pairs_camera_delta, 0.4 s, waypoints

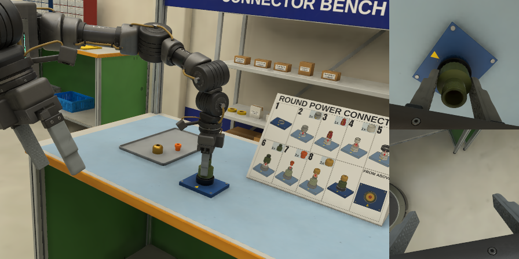R -202 48 584, 35 88 31, 68 -1 -74, 110. L 34 117 1208, -8 94 32, 20 -30 93, 45. Base. Camera 551, 8 -95 -32

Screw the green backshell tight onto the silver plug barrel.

R: position x=+0 y=+0 z=+0 | L: position x=+0 y=+0 z=+0 rotation rx=-2.9 ry=+34.8 rz=+11.7 grip=-11 | base forward=+0 left=+0 turn_left=+0.0
